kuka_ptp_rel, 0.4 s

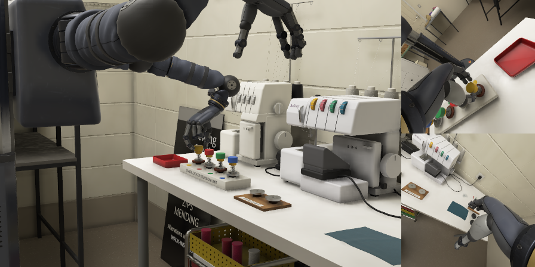R joints 93 91 -53 129 92 -92 39, 380 -363 1138, 0 0 -100, 100 0 0, 96, tips 15 -12 123, 21 106 124, 4 106 125, -13 107 122, -28 104 102. L joints 84 29 -107 46 110 -108 -165, 553 317 834, 0 -1 -100, 100 -3 0, 33, tips 15 -23 125, 23 -70 125, 6 -70 125, -10 -40 66, -21 -39 60. Torso joints 657. Base. Camera -169 -1252 1134, 42 90 -15, 91 -42 1

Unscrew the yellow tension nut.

R: PTP_REL {A1 -0.04, A2 0.11, A3 -0.04, A4 -0.05, A5 0.02, A6 0.11, A7 -0.12}
L: PTP_REL {A1 0.05, A2 -0.14, A3 -0.10, A4 0.28, A5 -0.65, A6 -0.21, A7 -1.18}
L: GRIP(28.9)
L: SET_thumb({thumb_x -0.1, thumb_y -4.0, thumb_z 0.0})
L: SET_index({index_x 0.0, index_y 2.0, index_z 0.0})
L: SET_middle({middle_x 0.0, middle_y 1.6, middle_z -0.1})
